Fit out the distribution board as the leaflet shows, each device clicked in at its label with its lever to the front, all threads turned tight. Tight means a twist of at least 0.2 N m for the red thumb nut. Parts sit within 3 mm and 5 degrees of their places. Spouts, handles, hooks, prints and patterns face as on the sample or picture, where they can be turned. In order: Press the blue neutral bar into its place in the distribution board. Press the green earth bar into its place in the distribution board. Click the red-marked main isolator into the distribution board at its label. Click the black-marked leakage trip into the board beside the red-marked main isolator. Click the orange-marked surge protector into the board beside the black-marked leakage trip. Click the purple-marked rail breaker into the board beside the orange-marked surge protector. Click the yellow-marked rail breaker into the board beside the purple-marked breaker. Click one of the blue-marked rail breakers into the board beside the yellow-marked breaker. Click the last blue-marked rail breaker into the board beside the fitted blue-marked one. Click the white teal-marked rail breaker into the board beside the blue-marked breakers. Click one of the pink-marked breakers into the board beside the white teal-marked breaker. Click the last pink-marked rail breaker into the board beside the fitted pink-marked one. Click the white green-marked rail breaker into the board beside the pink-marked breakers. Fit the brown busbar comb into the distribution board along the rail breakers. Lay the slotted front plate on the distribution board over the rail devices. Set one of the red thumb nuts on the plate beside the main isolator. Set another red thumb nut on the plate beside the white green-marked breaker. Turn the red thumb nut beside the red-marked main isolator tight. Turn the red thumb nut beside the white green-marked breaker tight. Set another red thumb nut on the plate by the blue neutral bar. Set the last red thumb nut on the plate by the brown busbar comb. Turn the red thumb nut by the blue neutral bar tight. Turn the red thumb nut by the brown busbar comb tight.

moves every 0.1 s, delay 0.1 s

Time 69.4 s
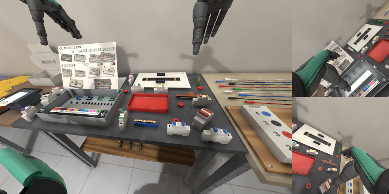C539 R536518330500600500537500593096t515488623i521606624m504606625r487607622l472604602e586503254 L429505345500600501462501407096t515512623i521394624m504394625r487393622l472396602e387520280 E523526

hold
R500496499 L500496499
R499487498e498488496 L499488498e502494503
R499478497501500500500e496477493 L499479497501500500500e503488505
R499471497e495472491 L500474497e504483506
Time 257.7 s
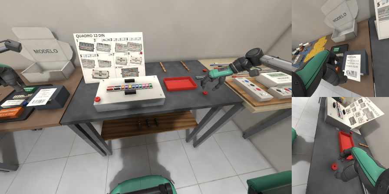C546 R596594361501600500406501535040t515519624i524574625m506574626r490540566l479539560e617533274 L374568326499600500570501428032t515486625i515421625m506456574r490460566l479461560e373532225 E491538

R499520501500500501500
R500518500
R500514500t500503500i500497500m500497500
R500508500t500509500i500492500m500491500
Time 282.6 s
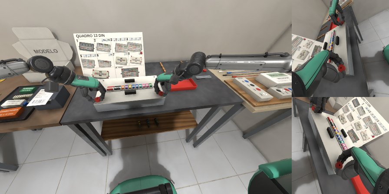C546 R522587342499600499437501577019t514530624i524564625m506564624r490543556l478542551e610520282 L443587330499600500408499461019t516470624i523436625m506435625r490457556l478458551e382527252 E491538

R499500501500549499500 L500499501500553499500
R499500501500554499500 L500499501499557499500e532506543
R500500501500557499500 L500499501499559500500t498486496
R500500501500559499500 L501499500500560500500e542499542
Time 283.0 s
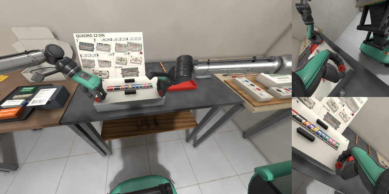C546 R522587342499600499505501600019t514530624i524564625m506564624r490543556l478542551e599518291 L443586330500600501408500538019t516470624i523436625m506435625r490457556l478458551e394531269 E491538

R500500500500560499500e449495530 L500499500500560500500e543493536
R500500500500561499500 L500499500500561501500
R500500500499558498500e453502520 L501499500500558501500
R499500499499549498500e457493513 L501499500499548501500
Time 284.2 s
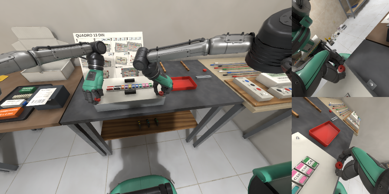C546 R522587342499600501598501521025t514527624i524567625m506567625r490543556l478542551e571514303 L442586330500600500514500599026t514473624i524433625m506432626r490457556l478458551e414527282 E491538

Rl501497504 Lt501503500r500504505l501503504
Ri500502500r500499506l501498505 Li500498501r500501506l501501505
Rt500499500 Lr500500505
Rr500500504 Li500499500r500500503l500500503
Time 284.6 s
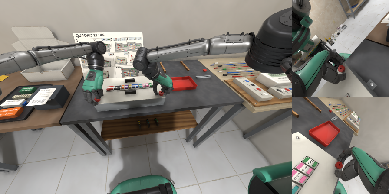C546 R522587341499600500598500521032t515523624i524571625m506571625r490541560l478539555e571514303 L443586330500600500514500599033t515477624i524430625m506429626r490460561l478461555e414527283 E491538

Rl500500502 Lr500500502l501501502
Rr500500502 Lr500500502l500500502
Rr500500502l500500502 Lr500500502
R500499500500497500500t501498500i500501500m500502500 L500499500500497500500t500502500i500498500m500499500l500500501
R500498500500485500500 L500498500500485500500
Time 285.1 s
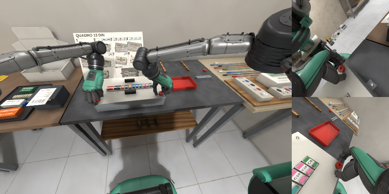C546 R522587341499600500598500521033t514523624i524571625m506571625r490541565l478539558e571514303 L443586330500600500514500599034t515477624i524429625m506429626r490460565l478461559e414527283 E491538

R501498500500471500500i500501500e516491493 L500498499500471500500
R501498499500456500500t500499500 L500498499500456500500
R500497500500446500500e539490483 L500498499500445500500e471501483
R501499499500441500500 L500499499500441500500
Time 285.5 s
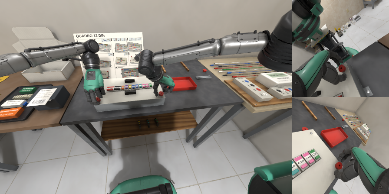C546 R522587342499600500575501566037t515521624i524572625m506573625r490541566l478539559e582511298 L443586330500600500464500593037t515479624i524427625m506428626r490460566l479461559e406529278 E491538

R500499499500441500500e550501474 L500499499500440500500
R500499500500442501500 L500499499500440500500
R500499500500444501500 L500499499500441500500e462495459
R501499500501448501500 L500499500501445500500
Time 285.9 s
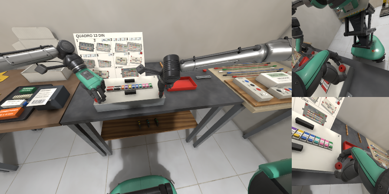C546 R522587342500600499499501600037t515521624i524572625m506573625r490541566l478539559e602514287 L443586330499600499405499531037t515479624i524427625m506428626r490460566l479461559e390528263 E491538

R501499500501452501500e525509479 L500499500501448500500
R501500501500457501500 L500499500501453500500
R501500501500460501500 L501499499501457500500e486489472
R500499502500462501500e506517499 L501500499500459500500
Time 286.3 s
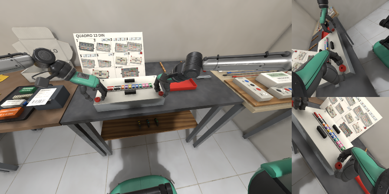C546 R522586342500600499441501581037t515521624i524572625m506573625r490541566l478539559e608516282 L443586330499600500406499466037t515479624i524427625m506428626r490460566l479461559e382526252 E491538

R500499502500462500500e502527504 L501500500500460500500
R501501501500460500500e498529509 L500500500500460500500
R501500501500459500500 L501499500500461500500e498497495
R500501500500457500500 L500501500500460500500e499506502
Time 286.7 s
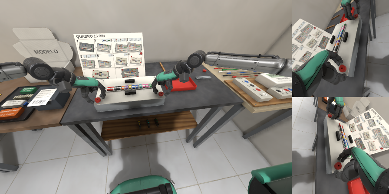C546 R522586342501600499407501536037t515521624i524572625m506573625r490541566l478539559e609525283 L443585330499600499441499419037t515479624i524427625m506428626r490460566l479461559e380520245 E491538

R499497501500452500500 L500498502501456501500
R500500499500447500500 L500500500500451501500
R500500499500443500500 L500500501500447501500
R500500500500441500500e452504529 L500500501500444501500
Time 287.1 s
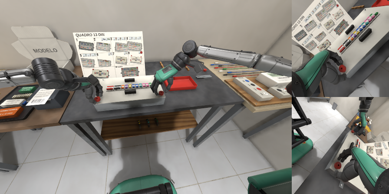C546 R522585342501600500406501467037t515521624i524572625m506573625r490541566l478539559e600530292 L443585330500600499502499400037t515479624i524427625m506428626r490460566l479461559e382520249 E491538

R499500500500440499500e447498527 L500500501500442501500
R499500500500440499500t500502500i500499500m500498500e447493521 L500500500500440501500t500499500i500501500m500501500
R500502499500440498500t500504500i500498500m500499500 L500501499499439501500t500496499m500502499e540499541
R501500500501441498500t500501500i500499500 L501501500499441501500t500499500m500501500e539500535
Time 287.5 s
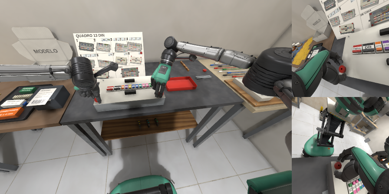C546 R522586342499600500465500406037t515521624i524572625m506573625r490541566l478539559e579530303 L443586330501600500576499435037t515479624i524427625m506428626r490460566l479461559e394517266 E491538

R501501500501450498500t500504500i500498500m500498500e471492506 L502502499499450501500t500496499i500501500m500502499e535498527
R501501501501462499500t500501500i500498500e480488503 L501502499499462501500t501492499i500503500m500504499r500499498l500499498e526495519
R501499501501478499500t500506500i500492500m500493500 L500499499499478501500t500497500i500503500m500504500r500499500l501500500
Rt500510500i500489500m500489500 L500500499499492500500t500494501i500508500m500508501r500500501
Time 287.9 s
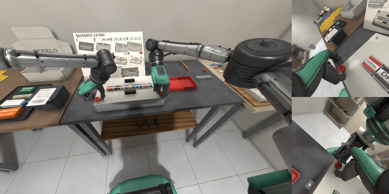C546 R522587342499600500541501409030t515525624i524570625m506570625r490541566l478539559e566526306 L443586331500600501600500507028t515473623i524429625m506431624r490460565l478461558e409516278 E491538

R500500499500498499500t500504500i500498500m500499500 Lt500503501m500503501l500500501
Rt500509498i499498499m500498499r500500498l501501498 L500500500500500500500t500497499i500500499m500500499r500500499
Rt501515495i499496497m499497497r500500497 Lt501491497i499500499m500501498r500500497l500500498
Ri499494498m499495498l501501497 Lt501486496i499502499m500503498l501500497
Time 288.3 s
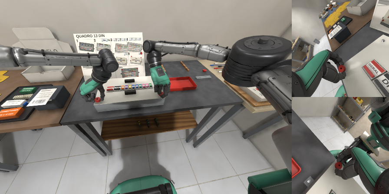C546 R522587342500600500544500410023t516528625i524565626m506566625r490541565l478539559e565527306 L443587331500600500599500510024t515474624i524435625m506435625r490460566l479461559e409517278 E491538

Rt501515496i499492498m500493498r500500497 Lt501492498i500501500m500501499r500500497
R500499499500502500500r500500497l500500498 L499499499500501500500t501492498i500501500m500502499r500500497l501499497
R500500499500513500500l500500498 L499499499500512500500t501491498i500502500m500503499r500500497e496494496
R500500499500526500500r500500497l500500498 L499499500500526500500t501490497i500503499m500504498r500500497l500500498
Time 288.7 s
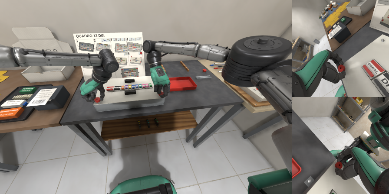C546 R522587342500600500543500410020t516529624i524564625m506565625r490541562l479540556e565527306 L443587330500600500600500510021t516471623i523435624m506434624r490460562l479461556e409517278 E491538

R500500499501542500500l500501498e519503498 L499500500500542500500t500490497m500504499r500500497l500500498
R500500500501553500500 L498500500500554499500t499487497i500505499m500506499l500500498e468492472
R499500500500558501500r500501497l500501498 L498499500500559499500r500499497l500499498
R499501500500560501500e548501484 L499499500500560499500i499503500l500499498e461501460
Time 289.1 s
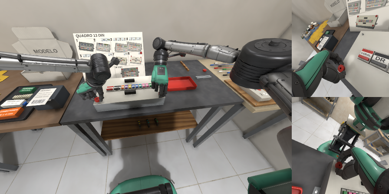C546 R522587342501600501488501401020t514530624i524564625m507565625r490541559l478541553e573528305 L443587330500600499589499455020t516471623i523436624m506436624r491460559l479460553e401513271 E491538

R500501501500560501500 L499500500501559499500t499486496
R500500501500559501500e550496473 L499500500501558499500r499499499l500499499e466512456
R499500501500556501500r499501499l500501499 L498500500501554500500
R499501501500553501500e538491471 L498500500501550500500
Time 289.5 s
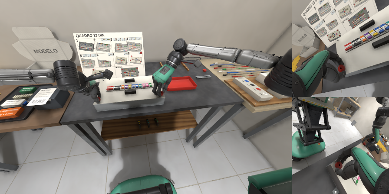C546 R522587342501600500416501446020t515530624i524564625m507565625r490542557l478541552e594527297 L443587330500600499524499403019t517470624i523436625m506436625r490459557l478459551e385516254 E491538

R500501501501549501500 L498500500500545499500i500504499r500498499
R500500501501544500500 L498500501500541499500
R499500501500541501500 L499500502501539499500
R499500501500539501500e509485487 L499499502501539498500t498488496e497517501
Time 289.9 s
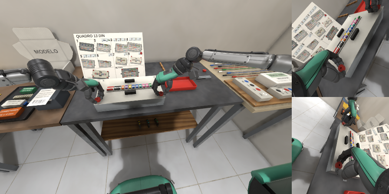C546 R522587342501600500401501516020t515530624i524564625m507565625r490542556l478542551e607524286 L443587330499600499458498409019t517470624i524435625m506435625r490457556l478458551e380520246 E491538

R499500501500538501500 L499499501500539498500
R499501501499537500500e502492496 L499499501500539499500
R500501501499537500500e500503501 L500499501501540499500e507514518
R500501501500540500500t504516495i499494498r500501500e498510506 L500499501501543499500
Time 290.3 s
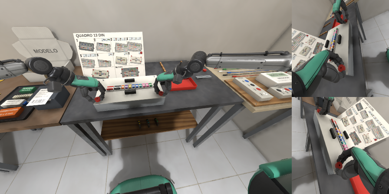C546 R522587342500600499430501571020t514529624i524563625m507565625r490542556l478542551e610519281 L443587330499600499412499452019t517470624i524436625m506435625r490457556l478458551e381527250 E491538

R500501501500546499500 L500499501500549499500
R500500501500551499500 L500499502500555499500e527505540
R500500501500555499500 L500499501500558499500
R500500501500558499500 L500499501500560500500t498489497i499505498m500506497
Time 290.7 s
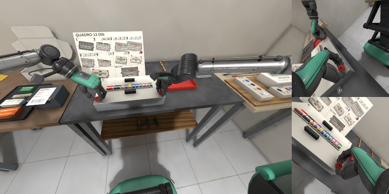C546 R522586341499600499481501598020t515530624i524564625m507565625r490543556l478542551e605519286 L443586330500600500401500513019t516469623i524436625m506435625r490457556l478458551e388530261 E491538

R500500501500559499500 L501500501500560500500t498487497i499507498m500509497e543497540
R500500501500560499500e448497528 L501499501500560500500
R500500500500561499500e449501524 L500499500500560500500
R500500499499556499500e454501518 L500499500500556501500
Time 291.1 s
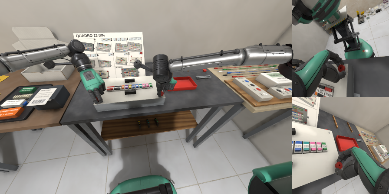C546 R522587342498600500561501579020t515529624i524563625m507565625r490543556l478542551e587517298 L443587330501600501447499585019t516470624i524436625m506435625r490457556l478458551e404530277 E491538

R499500499499545499500e464497511 L500499500500545501500
R499500499499531499500t502509498i499497499m500496499e475492505 L500499500499531501500t499492498i499503500m500504499
R500499499499515499500t500501500i500499500m500499500 Lt500499500i500501500m500501500
Rt500499500i500501500m500501500 L500499500500504501500t500501500i500499500m500499500
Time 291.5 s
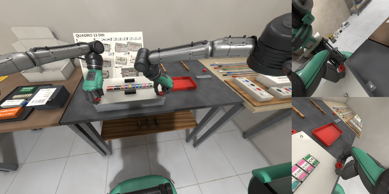C547 R522587341499600501598500522020t515529624i524564625m507565625r490543556l478542551e571515303 L443586330500600500513500599020t515471624i523437625m506435625r490457556l478458551e414528282 E491538

R500500499499501500500t500498500i500501500m500502500 Lt500501500i500498500m500498500
Rt500498500i500502500m500502500 L500500499t500502500i500498500
Rt500498500i500503500m500503500 Lt500502500i500497500m500498500
Rt500495500i500505500m500504500r500499502l500499501 Lt500506500i500495500m500495500r500501502l500501502
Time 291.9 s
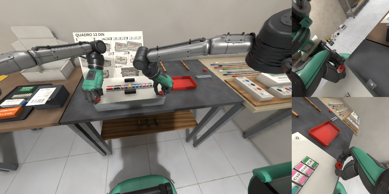C547 R522586341500600501598500521024t514527624i524565625m507567625r490543556l478542551e571515303 L442586330500600500515500599024t515473625i524435625m506433626r490457556l478458551e414527282 E491538

Rr500500504l501498505 L500500500r500502506l500501503
Rt501497500r500499504l501497505 Lt500503500i500497500r500502504l501503504
Ri500502500r500497505l500499504 Li500498500m501499500r500503504l501501505
Rr500497504l500500503 Lr500502504l500500503
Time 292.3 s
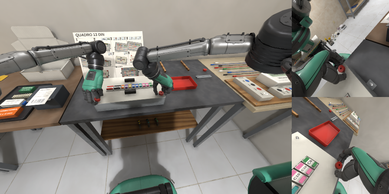C547 R522587341500600500598500521033t514522624i524570625m507571625r490542560l478540555e571515303 L442586330500600500514500599033t515478625i524430625m506429626r490459560l478460554e414527282 E491538

Rr500499504l500500503 Ll500500503
Rr500501503l501500502
Rr500500502 Lr500500502l500500502
Rr500500502l501500501
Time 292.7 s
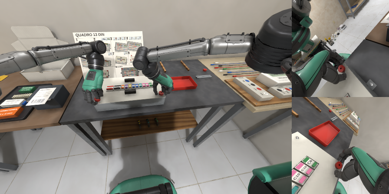C547 R522587341500600500598500521034t515522624i524571625m507571625r490540564l478540558e571515303 L442586330500600500514500599034t515478625i524429625m507429626r490461564l478461558e414527282 E491538

R500500500500494500500t500498500i499501500m500502500r500500501 L500499500500494500500t500502500i500498500m500499500r500499501l501500501e500497499
R500499500500481500500 L500499500500481500500r500499501
R501498500500467500500l500499501 L500499499500466500500i500499500m500499500
R501499499500453500500 L500499498500453500500e477504487
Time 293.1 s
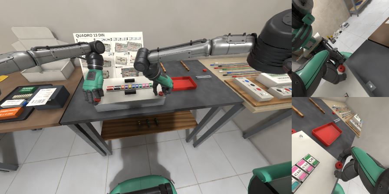C546 R522587342499600500592501539037t515521624i523572625m507572625r490540566l479540559e576514301 L442586330500600500495500600036t515479625i524427625m507428626r490460566l479461559e412529281 E491538

R500498500500445500500e540492482 L500497499500445500500
R500498500500442500500 L500497499500441500500
R501498499500442500500e550503473 L500498499500441500500e459499466
R501499499500443501500 L500499499501441500500
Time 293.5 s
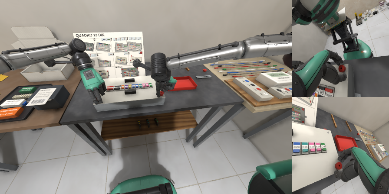C546 R522586342500600499546501589037t515521624i523572625m507573625r490540566l479539560e589512295 L443586330499600500432499573037t515479625i524427625m507428626r490460566l479461559e401529275 E491538

R500499500500445501500e541511471 L501498500501442500500e463495458
R501500500500449501500 L501499500500444499500
R500499501500453501500 L500499500501448499500e475493462
R501500501500457501500 L500499499501453500500
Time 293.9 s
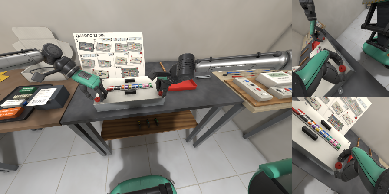C546 R522586342500600499467501594037t515521624i523572625m507573625r490540566l479539560e606516284 L443586330499600499400499497037t515479625i524427625m507428626r490460566l479461559e386527258 E491538

R501499502500460501500 L501498499501456500500
R500499502500461501500e505514500 L501499500501459500500
R500500502500461501500e500521505 L501499500500461500500
R501500501500461500500 L501500500500461500500
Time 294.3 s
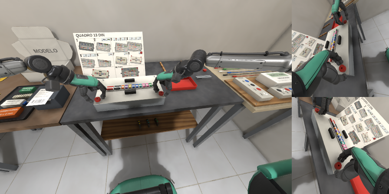C546 R522586342501600499418501558037t515521624i523572625m507573625r490540566l479539560e610521282 L443586330499600500423499436037t515479625i524427625m507428626r490460566l479461559e380523247 E491538

R501500500500459500500 L501500500500461500500e498499498
R499500500500456500500e492506509 L500500500500459500500e500507504
R499500500500451500500 L499500501500455500500
R499500501500446500500 L500500502500450501500
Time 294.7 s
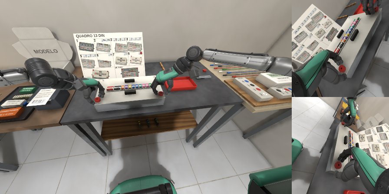C546 R522586342501600500400501501037t515521624i523572625m507573625r490540566l479539560e605527287 L443585330500600499471499404037t515479625i524427625m507428626r490460566l479461559e379522245 E491538

R499499501499443500500 L501498502500447501500
R500500500500442499500e451505529 L501500501500444501500
R499500499500442499500e449498524 L500500501500442501500
R499500499500441499500t500503500m500499500e449494519 L500500500500442502500t500498500i500501500m500501500
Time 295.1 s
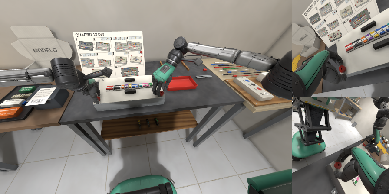C547 R522586342500600500431500427037t515521624i523572625m507573625r490540566l479539560e589530299 L443585330501600500545499411037t515479625i524427625m507428626r490460566l479461559e387519257 E491538

R500501499500441499500t501513497i500495499m499494498r500500498l500501498 L500501499499441501500
R501502500500446498500t500504499i500499500m500498499r500500499l501500500e463496509 L500502499499445501500i500501500e537501531
R501502500501456498500t500498500m500500501r500500501 L501502499498456501500e533490523
R501501500501470499500t499495501i500498501m500498501r500500501l500500501 L501500500499470501500t500495500i500504500m500506500e525486514
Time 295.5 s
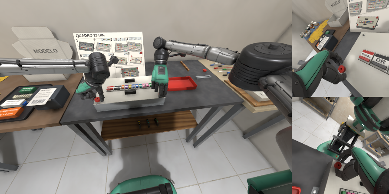C546 R522587342499600500508500400027t516528623i523570625m506569624r490540565l478539559e570529305 L443586330501600501597499474034t515478625i524428625m507428626r490460566l479461559e402519273 E491538

R500499499501485499500t500496501i500492501m500491501 L500499499499486501500t500489500i500510500m500511500
R500500499i500489500m500489500 L500500499499496500500t500489500i500511500m500511500
Rt501507499i500498499m500498499l500500499 Lt500495500i500505500m500506500
Rt501520495i499494497m499494496r500500497l501500497 Lt500494498m499505498
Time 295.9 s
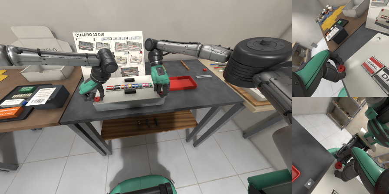C547 R522586341500600500536500407026t515522624i524564626m507564626r490540566l478539560e567527306 L443586330500600500600500502021t515472625i524436626m507435627r490460566l479461559e408515277 E491538

Rt503531490i498489495m499489493 Lt502481493i499507497m499510495r500500498l500500498
Rt503531489i498486495m499487494r500500497 Lt503469487i498513495m499516492r500500497
Rt504529489i498485495m500486494r500500497l501501497 Lt504464484i497515494m499518491l500500497
Ri498484495 Lt503468487i498513496m499517492r500500497
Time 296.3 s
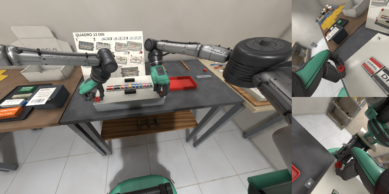C547 R522586341500600501535500406018t515530623i523565625m506563624r490540563l479539557e567527306 L443586330500600500600500502018t516470624i524438625m506436626r490460564l479461558e408515277 E491538

Rt504529488r500500497 Lt501476491i498509497m500514494r500500497l501500498
R501500500500506500500r500500497l500500498 L500499499500506500500t502473489i498510496m500515493r500500497l501499498
R501500500500518500500 L500499499500517500500t501476491i498508497m500513494r500500497l501499498
R501500500500531500500r500501497l500500498 L500499499500531500500i499509497l500500498e484492485
